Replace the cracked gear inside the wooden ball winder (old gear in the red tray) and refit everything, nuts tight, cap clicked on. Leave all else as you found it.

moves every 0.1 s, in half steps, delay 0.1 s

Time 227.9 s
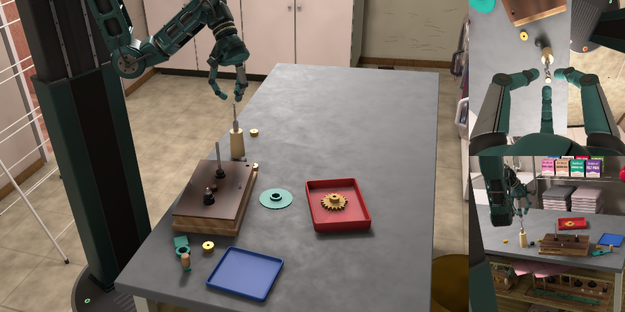C532 R489640555500600499446501584030t500476652i520512652m480511652e422614566

R500500500
hold
R500502500
R499516501
R497534500500498500500
R499552499
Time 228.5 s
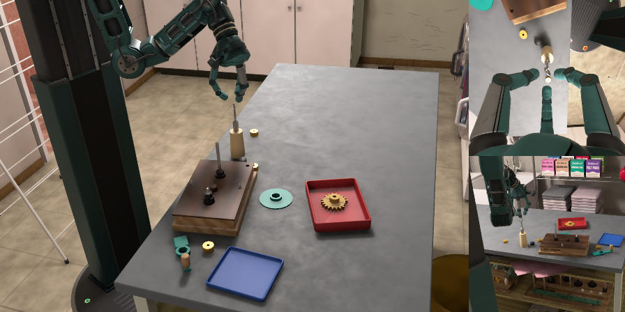C532 R489641556500600500446500584030t500476652i520512652m480511652e421614566

R499562499
R500562500
R500554500
R500544500
R500536500
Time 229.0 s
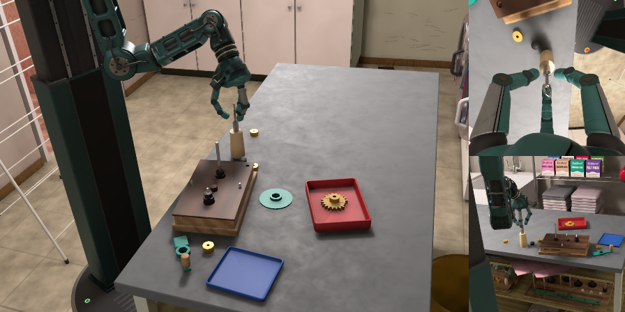C532 R489656555500600500445500583030t500476652i520512652m480511652e416615566

R500526500
R500518500
R500510500
hold
hold
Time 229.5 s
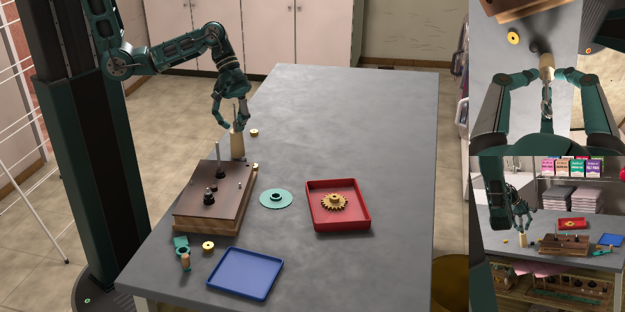C532 R489662555500600500445500583030t500476652i520512652m480511652e414615565

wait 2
Rt500503500i498499500m502499500
Rt500505500i496498500m504498500
Rt500505500
Rt500505500i496498500m504498500
Rt500505500i496498500m504498500
Rt500505500i496498500m504498500
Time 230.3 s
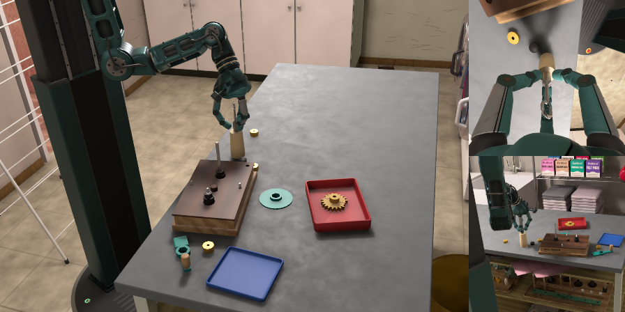C532 R489662556500600500445500583020t500482653i516509652m484509652e414615565

Rt500505500i496498500m504498500
Rt500505500i496498500m504498500
Rt500504498i496498498m504498498
Rt500510494i487492492m513492492
Rt500517490i478488485m521488485
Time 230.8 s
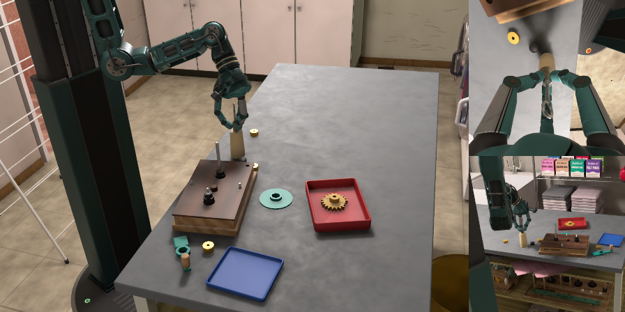C532 R489662555500600500445500583012t500487653i513507653m487507653e414615565

Rt500518489i477487484m523487484
hold
hold
hold
hold
R500468500
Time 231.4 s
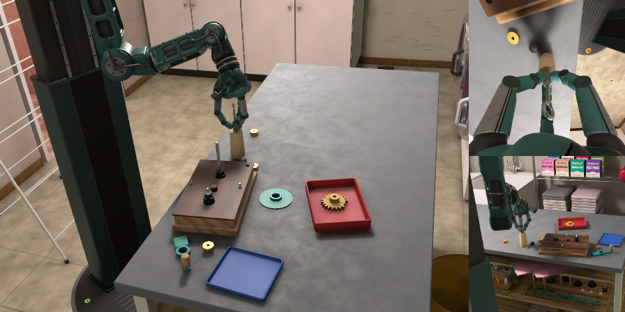C532 R489662555500600500445500583010t500488652i512507652m488507652e414615565

R501438496500502500500
R506438470500512500500
R512460442500522500500
R517484419501528501500
R518502409501530501500
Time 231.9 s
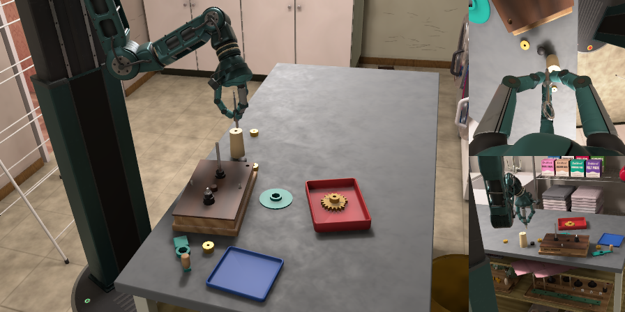C532 R491651547500600500454500589009t500488652i512507652m488507652e419614565

R518514409500530500500
R517520413497530500500
R514524425497526500500
R510526440497522500500
R508528457499518499500
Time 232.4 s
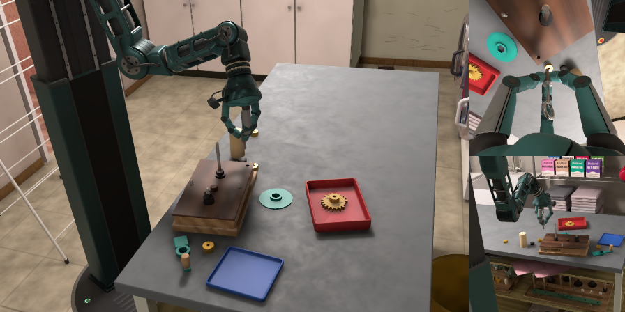C532 R495656525500600500479499598009t500488652i512507652m488507652e429612560

R505530474499514499500
R503522489
R500514497
R500506500500500500500
hold
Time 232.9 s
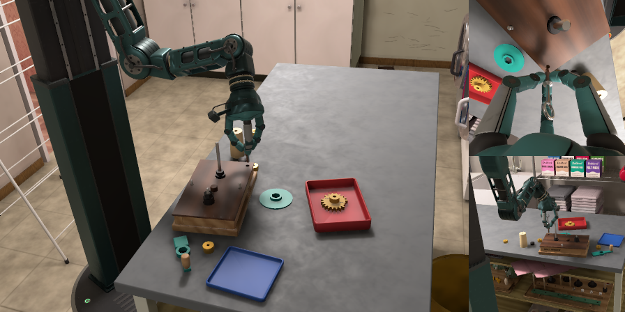C532 R496661520500600500487500599009t500488652i512507652m488507652e431612558

hold
R500502500501496501500
R499508499501494501500
R499514499
R499518501
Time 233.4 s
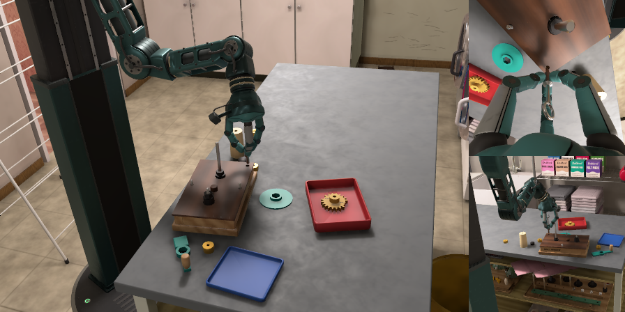C532 R496663520499600501484499599009t500488652i512507652m488507652e431611557

R499516501
R500512500t500516491i477487484m523488485
hold
hold
hold
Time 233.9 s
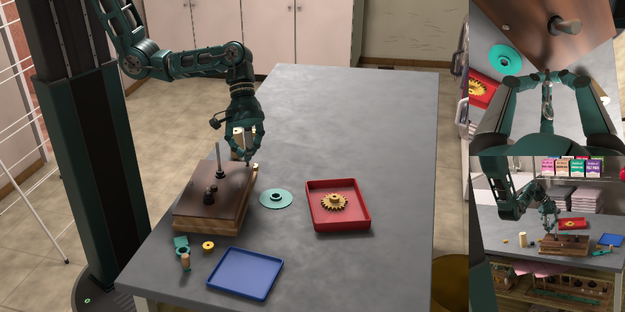C532 R496666520499600501484499599009t500488652i512507652m488507652e431612558

R500510500i477488484m523488485
R500520500i477488484m523488485
R499526501m523488485
R499530501i477488485m523488485
R499534501i477488485m523488485
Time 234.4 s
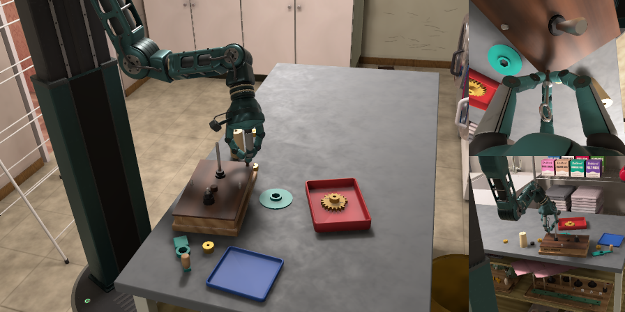C532 R496667520500600500484500599009t500488651i512507651m488507651e431612558

R499538501t500517490
hold
R499524501
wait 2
R499512501
R499504501
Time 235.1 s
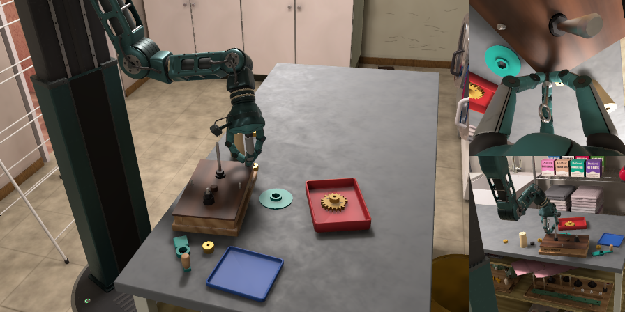C532 R496670520500600500484500599009t500489651i512507651m488507651e431612557

R499498501
R499494501
hold
hold
hold
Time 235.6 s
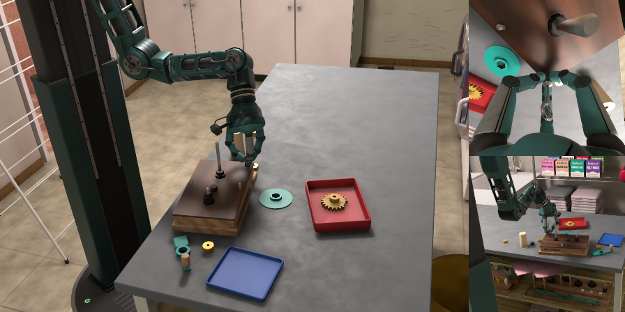C532 R496670520499600501484499599009t500488651i512507651m488507652e431612558

R500498500t500509495i488493493m512493493
R500500500t500499500i499500500m501500500
Ri501500500m499500500
Rt500499500i501501500m499501500
Rt500499499i501501499m499501499
R500502500t500498499i502501499m498501499
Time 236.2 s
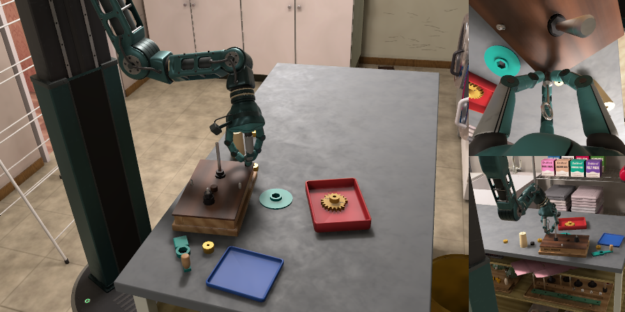C532 R496669520500600501484499599014t500486652i514508652m486508652e431612558

R500502500t500491500i507504500m493504500
Rt500491501i507504501
Ri505503501m495503501
hold
R500498500t500498500i501501500m498501500
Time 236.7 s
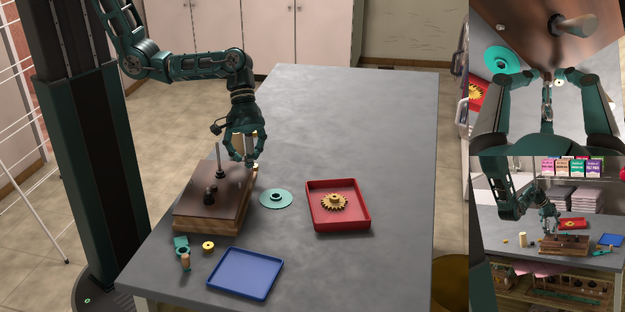C532 R496670520499600501484499599030t500477652i521512652m480512652e431612558

R500484500
R500466500
R500444500
R500428500
R500420500
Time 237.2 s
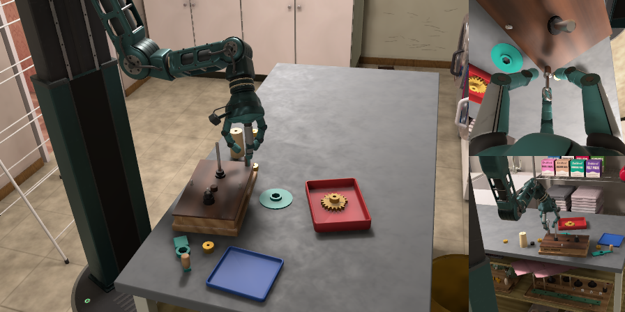C532 R496661520500600501484499599033t500475652i521512652m478513652e431612558

R497424494
R487444465501498501500
R475472431
R466502409
R463522403
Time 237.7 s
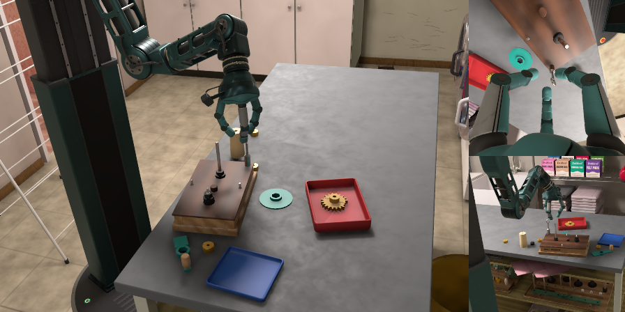C532 R493647511499600501483499599033t500475652i522512652m478513652e433611554

R461532402497498500500
R463534403
R463536403499498499500
R464536402
R463536403
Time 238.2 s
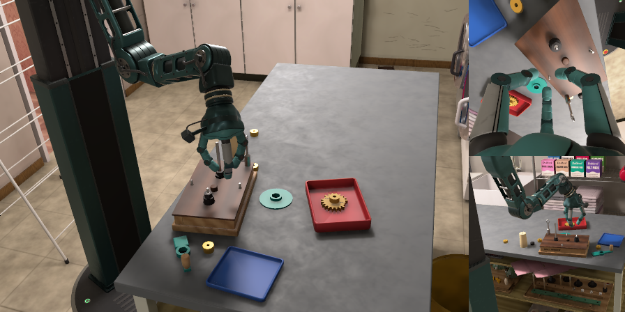C532 R483656485499600501482499598033t500475652i522512652m478513652e431610546

R463536403497498500500
R466544409
R469550417
R475556437499498499500
R484558456
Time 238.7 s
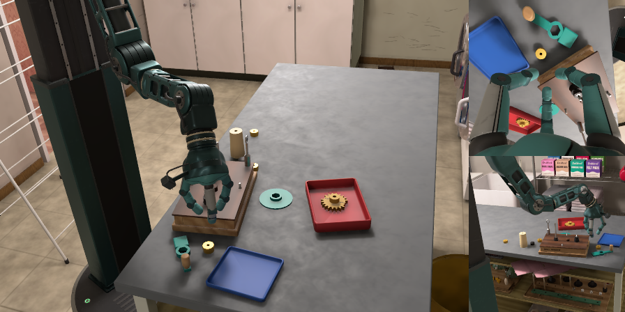C532 R474667461499600501481499598033t500475652i522512652m478513652e432605533

R492552476
R497540489
R499522499
hold
hold
